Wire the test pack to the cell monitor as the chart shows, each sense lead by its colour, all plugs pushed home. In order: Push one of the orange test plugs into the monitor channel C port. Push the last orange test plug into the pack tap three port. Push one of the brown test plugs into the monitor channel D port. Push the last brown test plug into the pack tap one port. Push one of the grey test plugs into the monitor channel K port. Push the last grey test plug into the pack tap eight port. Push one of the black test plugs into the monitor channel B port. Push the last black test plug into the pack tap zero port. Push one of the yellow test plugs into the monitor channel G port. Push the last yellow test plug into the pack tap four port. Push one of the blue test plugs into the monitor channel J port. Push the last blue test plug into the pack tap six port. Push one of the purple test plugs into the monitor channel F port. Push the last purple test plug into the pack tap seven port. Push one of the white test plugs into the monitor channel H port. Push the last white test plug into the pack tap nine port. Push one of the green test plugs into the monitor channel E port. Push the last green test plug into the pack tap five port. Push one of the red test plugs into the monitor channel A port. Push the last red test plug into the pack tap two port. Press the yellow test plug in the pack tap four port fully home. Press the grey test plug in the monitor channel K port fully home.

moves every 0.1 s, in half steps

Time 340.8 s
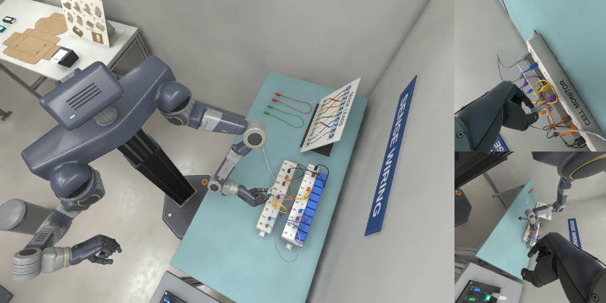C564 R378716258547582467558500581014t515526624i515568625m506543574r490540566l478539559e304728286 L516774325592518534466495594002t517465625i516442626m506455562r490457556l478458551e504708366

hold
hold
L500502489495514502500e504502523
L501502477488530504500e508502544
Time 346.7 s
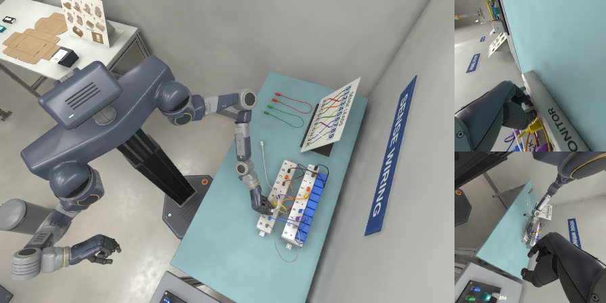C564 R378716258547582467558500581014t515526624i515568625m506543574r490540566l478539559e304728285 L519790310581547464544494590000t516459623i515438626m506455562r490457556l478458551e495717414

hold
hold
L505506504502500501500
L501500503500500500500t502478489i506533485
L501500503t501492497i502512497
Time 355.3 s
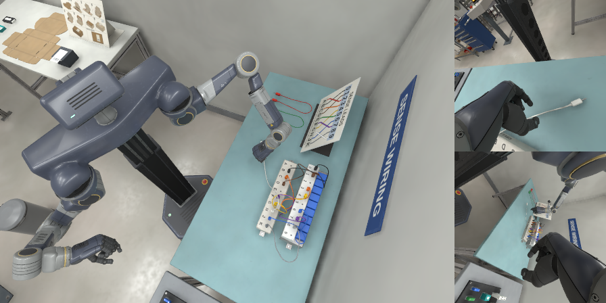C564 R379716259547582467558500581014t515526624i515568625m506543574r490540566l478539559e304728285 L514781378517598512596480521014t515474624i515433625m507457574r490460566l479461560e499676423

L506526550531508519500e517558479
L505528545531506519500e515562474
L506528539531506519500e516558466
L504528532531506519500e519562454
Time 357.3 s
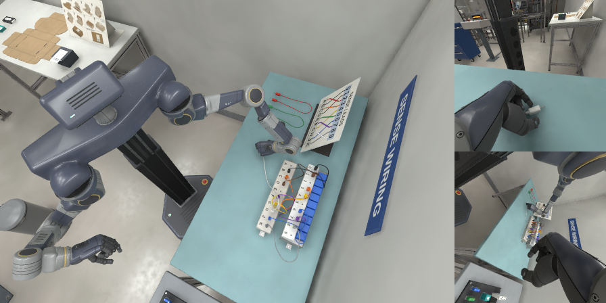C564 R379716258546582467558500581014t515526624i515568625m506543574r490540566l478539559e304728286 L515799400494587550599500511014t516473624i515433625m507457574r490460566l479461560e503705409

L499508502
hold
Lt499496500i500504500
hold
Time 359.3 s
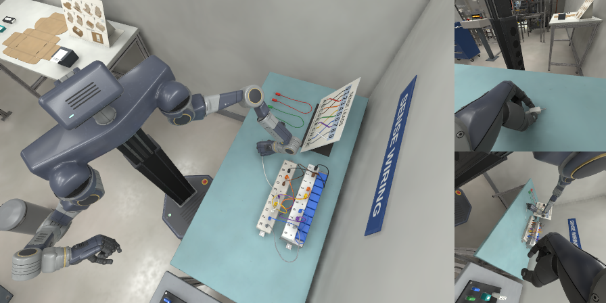C564 R378716258547582467558500581014t515526624i515568625m506543574r490540566l478539559e305728286 L515799401495587550599500511000t515463624i517442626m507457568r491460560l479461555e502706409

L498470499496500498500
L505438493492500493500t504482493i503521491m500500497r500499497l500499498
L511414483486500488500t503488497i501514495m500500497l500499498
L519408469481500483500t503490497i500512496m500499498
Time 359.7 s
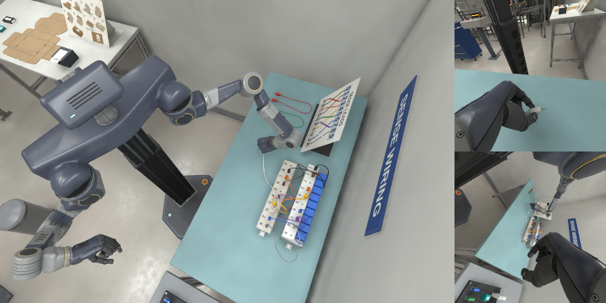C564 R379716259546582467558500581014t515526624i515568625m506543574r490540566l478539559e305728286 L518785397501590543599494511000t516465624i516442626m507457564r491459557l479460552e502696416

L529412456480500481500t503487496i501514495r499499499l500499499
L537418446479498483500t502488496i502511496m500499499
L541424443478496485500m500499499r499498499l500499499
L541426443478496485500t501486495i502514495
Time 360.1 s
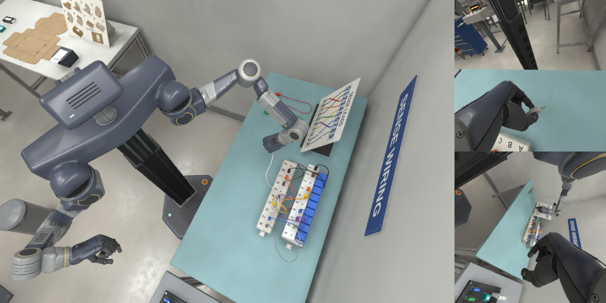C564 R379716258547582467558500581014t515526624i515568625m506543574r490540566l478539559e305728286 L525770386511595529598484514001t516464624i516442626m507455563r490458556l478459551e501684420

L541426443478494485500t501489496i502512496
L541426443478492485500t501487496i502514495
L541426443476492484500t501488497i502513496
L541426441476492484500t501489497i502512496
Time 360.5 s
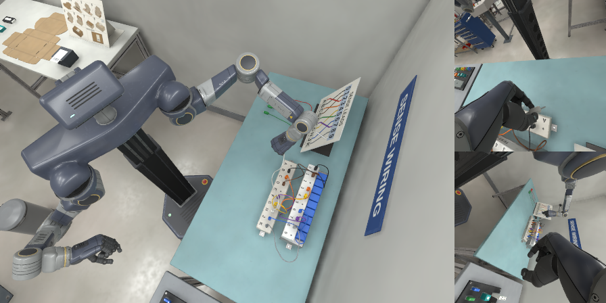C564 R379716259546582467558500581014t515526624i515568625m506543574r490540566l478539559e305728286 L536752371523597512594475524001t516465625i516442626m507455563r490457556l478458551e501677420

L541428441476490484500
L538430438474490485500
L535436435471488486500t501488496i502513496
L528450427469486485500t501489496i502512496
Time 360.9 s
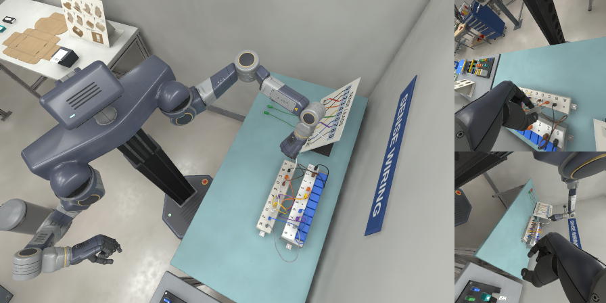C564 R379716258546582467558500581014t515526624i515568625m506543574r490540566l478539559e305728286 L545737356533594495588471537001t516464624i516442626m507455563r490457556l478458551e501673419

L516472420469486485500t501486495i502514495
L500498416469484485500t502484495i503517494
L487522410469484487500t502482494i503519493
L478538411469482487500t502480493i504521492
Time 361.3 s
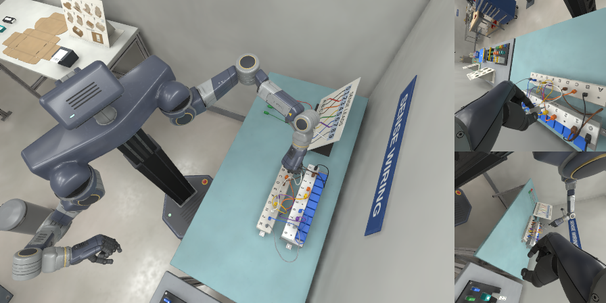C564 R379716258546582467558500581014t515526624i515568625m506543574r490540566l478539559e305728286 L545738336543588479580474554001t516464624i516442626m507455563r490457556l478458551e501677419

L474546411470482488500t502478491i504523490
L471550412470484490500t502477490i503524489
L472550411470484490500
L472546411469482492500t505478491i500524489
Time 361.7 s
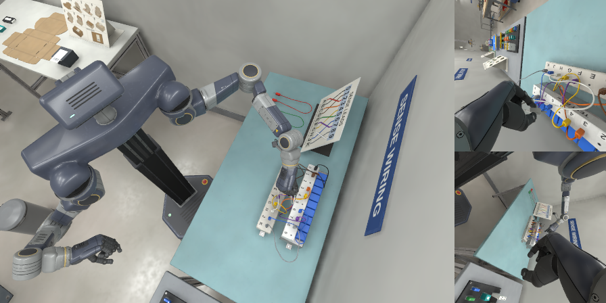C564 R379716259546582467558500581014t515526624i515568625m506543574r490540566l478539559e305728286 L540748316553578467570482569000t513463624i520442626m507455563r490457556l478458551e502688418

L471540408469482492500e506554474
L473530407469480492500t509478491e512538466
L477518408467480491500e517512457
L482510421471482490500e518498456
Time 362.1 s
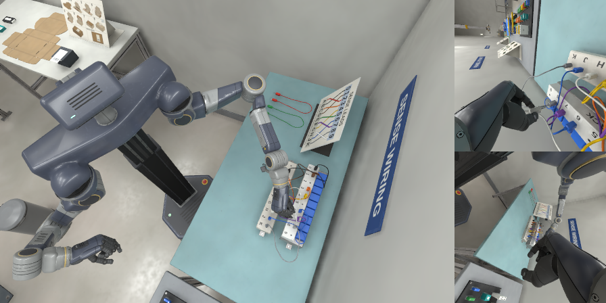C564 R379716258546582467558500581014t515526624i515568625m506543574r490540566l478539559e304728285 L536753295563566459558496582000t518464624i516443626m507455562r490457556l478458551e505695410

L485504442477486493500e511512463
L486504455480490496500t502477491i504522490
L489506459480492496500t500479492i503520492
L498528467476486495500t498486495i502513495
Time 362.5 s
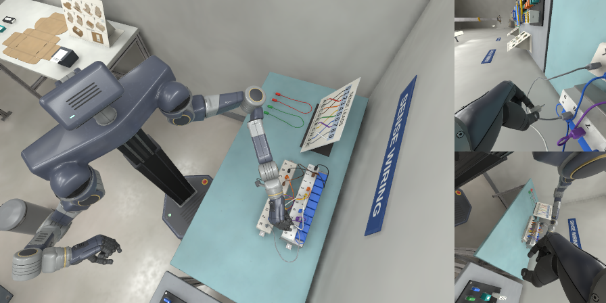C564 R378716258547582467558500581014t515526624i515568625m506543574r490540566l478539559e304728286 L534754284568557455551507586000t519464624i516442626m507455562r490457556l478458551e504706405

L504554476474482494500t498489497i502510497
L504562484481486494500t499488496i502513496
L503554493491494496500t500485495i503516494
L502534501496498498500t500489497i502513496
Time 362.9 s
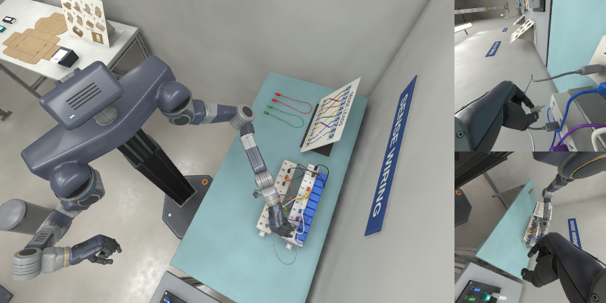C564 R378716258546582467558500581014t515526624i515568625m506543574r490540566l478539559e304728286 L535766281573550455543516589001t518464624i516442626m507455562r490457556l478458551e491731401

L501514503i502512496
hold
Lt499489496
hold
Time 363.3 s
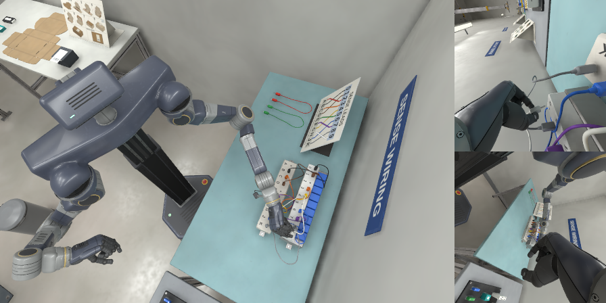C564 R379716258547582467558500581014t515526624i515568625m506543574r490540566l478539559e304728286 L536767281573550455543517589001t517464625i516442626m507455562r490457556l478458551e491731401

L497498501
hold
hold
hold
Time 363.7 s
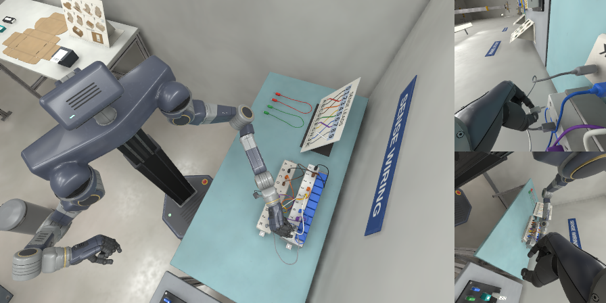C564 R378716258547582467558500581014t515526624i515568625m506543574r490540566l478539559e304728286 L535767281573550454543517589001t517464624i516442626m507455562r490457556l478458551e491731401

hold
L497500501509500493500e497508492
L498502499521500487500
L499502497523500486500
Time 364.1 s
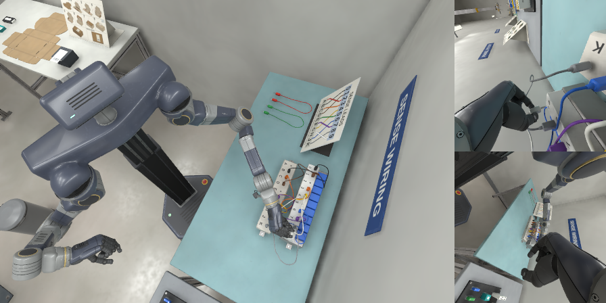C564 R379716258546582467558500581014t515526624i515568625m506543574r490540566l478539559e304728286 L535767281577550459544505590001t517464624i516442626m507455562r490457556l478458551e490733400

L499500497522500488500
L498500499514500493500
hold
hold
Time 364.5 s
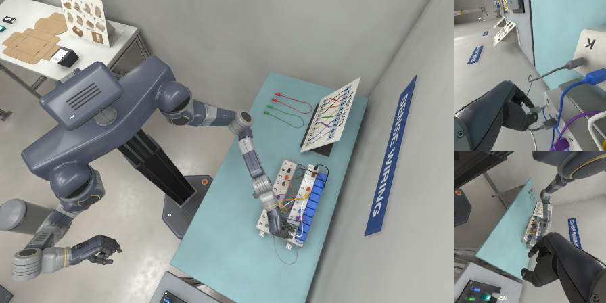C564 R378716258547582467558500581014t515526624i515568625m506543574r490540566l478539559e304728286 L536768281579549463544496590001t517464624i516442626m507455562r490457556l478458551e489734397

hold
hold
L499500502499500497500
L499504502
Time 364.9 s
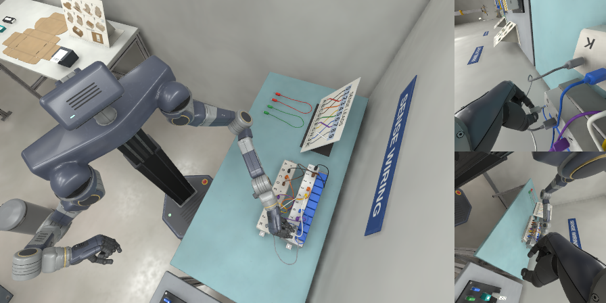C564 R378716258547582467558500581014t515526624i515568625m506543574r490540566l478539559e304728286 L536768281579548463544496590001t517464624i516442626m507455562r490457556l478458551e489735397

L498506504
L498508504t499489497
L498508504
L499508502
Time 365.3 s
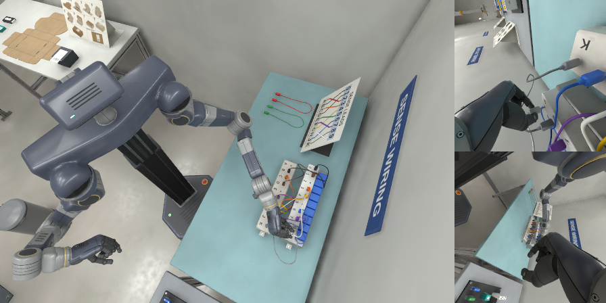C564 R378716258547582467558500581014t515526624i515568625m506543574r490540566l478539559e304728286 L535769281579548463544496590001t516464625i516442626m507455562r490457556l478458551e488736397

hold
Lt500487496i502515495
Lt501484494i503517493
Lt501482493i503519492
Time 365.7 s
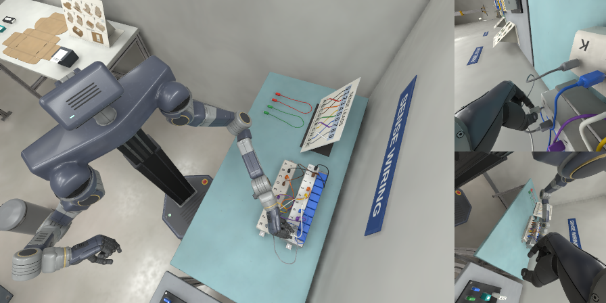C564 R378716258547582467558500581014t515526624i515568625m506543574r490540566l478539559e304728286 L535770281579548463544496590001t515464624i516442626m507455562r490457556l478458551e488736397

L500502504t502477490i504524489
L503510508t504466483i507535481m500500501r500500501l500500501
L506520511t505464481i508538478
L509532515i507539477
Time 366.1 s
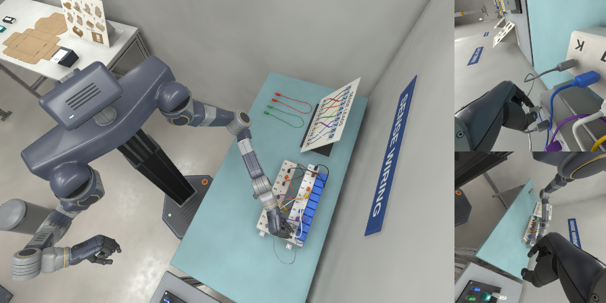C564 R378716258547582467558500581014t515526624i515568625m506543574r490540566l478539559e304728286 L536771281579548462545496589000t515462624i516441626m507455563r490457556l478458551e488736397

L509538515r500500499l501500500
L509536515m500500499
hold
L508514512
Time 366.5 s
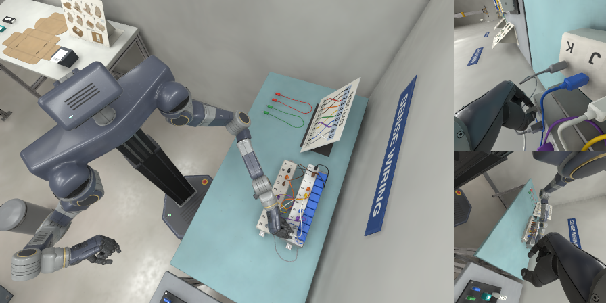C564 R378716258547582467558500581014t515526624i515568625m506543574r490540566l478539559e304728285 L536774282579547462545497589000t513460623i515439626m507455563r490457556l478458551e487736398

Lt508468483
hold
hold
L502506505502498501500t504483493i504523491
L498500499500498500500t499500500i500501500
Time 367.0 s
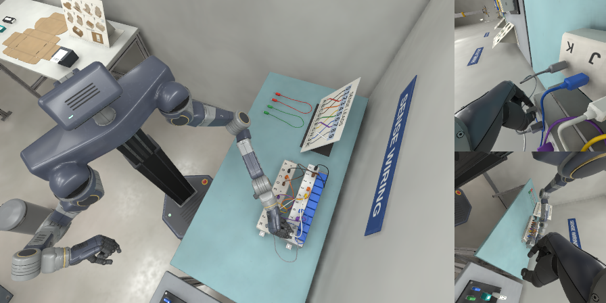C564 R378716258547582467558500581014t515526624i515568625m506543574r490540566l478539559e304728285 L536774282579547462545497589000t513461623i515439626m507455562r490457556l478458551e487737398

L498498499t500501500i500498500
Lt500501500i500497500
Lt500502499i499497499
Lt501506500i500496499m500500502r500501502l500501501
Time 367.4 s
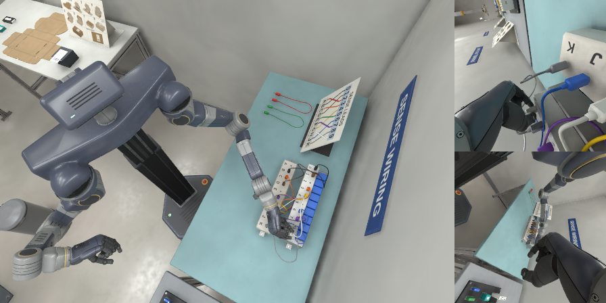C564 R379716258547582467558500581014t515526624i515568625m506543574r490540566l478539559e304728285 L536774282580547462544497590003t513463623i515436626m507455562r490457556l478458551e486738397

L497498501t502507501i500498500m500503504r500503503l500500503
Li500501500m500500505r500502506l500501503
Lm500502506r500501504l501503504
Lm499500507l501502504
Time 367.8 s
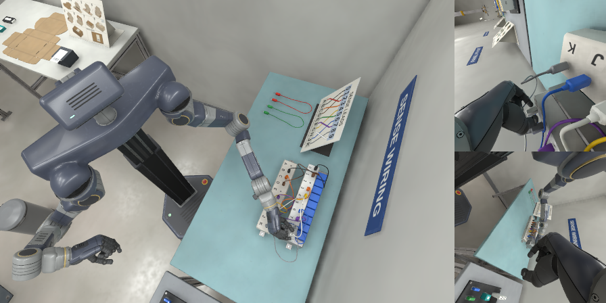C564 R378716258547582467558500581014t515526624i515568625m506543574r490540566l478539559e304728286 L535774281580547462544497590009t515470624i515435626m507457568r490460561l478460555e485738397

L494490504t500504500i500498499r500500502l501501503
L488472508t500505500m500499503r500500502
L479450520503500499500t500503500i500498500m500499502r500500502l500500502
L467428532506500500500r500500502
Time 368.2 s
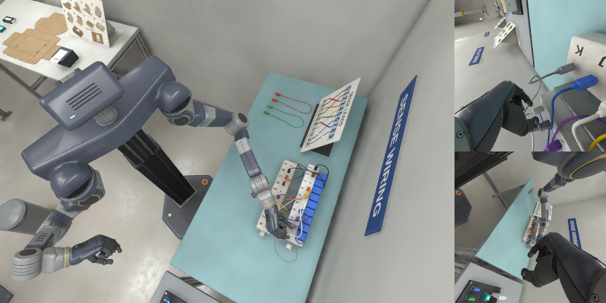C564 R379716258547582467558500581014t515526624i515568625m506543574r490540566l478539559e304728286 L533768283580547463544496590014t515474624i515433625m506457573r490460564l479461558e484739399

L464418546512500503500r500500502
L468418558518502503500e520464541
L474426569522504505500r500500501e534444549
L476434579523506507500e534434555
